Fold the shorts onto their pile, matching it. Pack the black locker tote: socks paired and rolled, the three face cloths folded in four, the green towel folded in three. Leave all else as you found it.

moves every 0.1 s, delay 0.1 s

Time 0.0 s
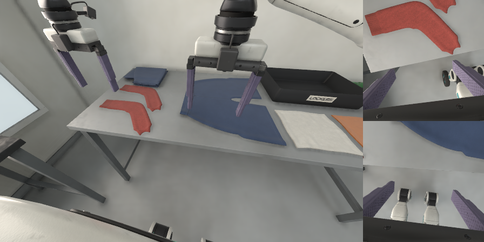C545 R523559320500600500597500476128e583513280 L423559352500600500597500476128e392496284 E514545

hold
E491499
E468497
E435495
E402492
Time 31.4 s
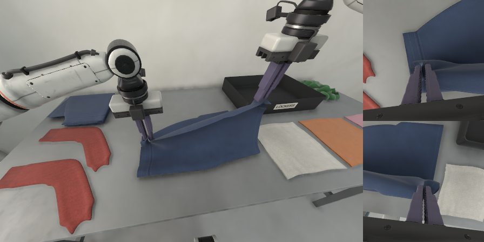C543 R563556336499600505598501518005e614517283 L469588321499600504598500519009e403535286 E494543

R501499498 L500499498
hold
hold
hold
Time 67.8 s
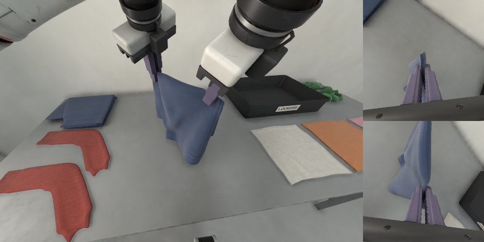C543 R517542317492586551563465569007e595502291 L477542347492586551563464569007e416510287 E494543

R499490506503490493500 L488490488502490494500e485487489
R500491506503490493500 L488491488502489494500e486490490
R500491507504489493500 L488491487503489493500e487494491
R499491508504488493500 L488491485503489493500e485492488
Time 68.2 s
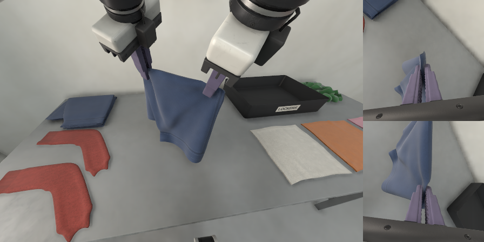C543 R517538319492584553547456576007e594501291 L471538342492584553547456577007e409506282 E494543

R498491508504488493500 L489490484504488493500e486487485
R498491508505489493500 L490491484504488492500e487490487
R498492508505489492500 L490492484504488492500
R497492508504489492500 L491492484504488492500
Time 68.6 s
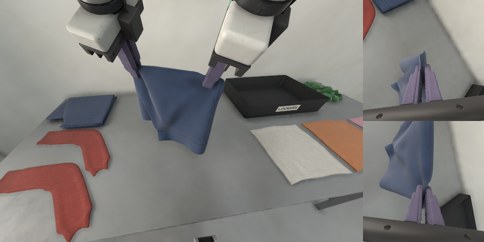C543 R516534323491582557530448580007e593501291 L467535336492582557530448580007e404503277 E494543

R497492508504489492500 L493492485504489492500
R497493508505490492500 L493493486503490493500e491492488
R497494507504491493500 L494494487503490493500e492487485
R497494506503492494500 L495494487503491494500e493490487
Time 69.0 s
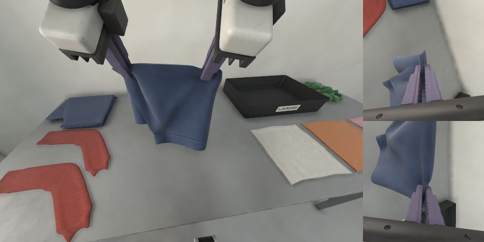C543 R514531327491579561507439579007e592500291 L464531329491579561508440579007e399499271 E494543

R497495506503493495500 L497495489503493495500
R498497505503495495500 L497496492502494496500
R499498503502497496500 L498497494501496497500
R500498502502498498500 L499498496501498498500
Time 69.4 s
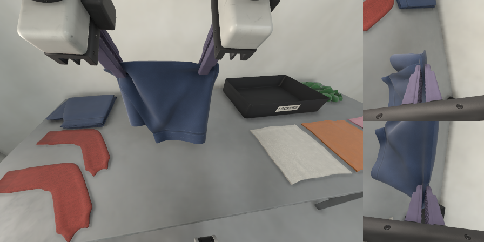C543 R513529329490577563495437577007e591500292 L462529325490577563496436577007e398498269 E494543

hold
hold
hold
hold
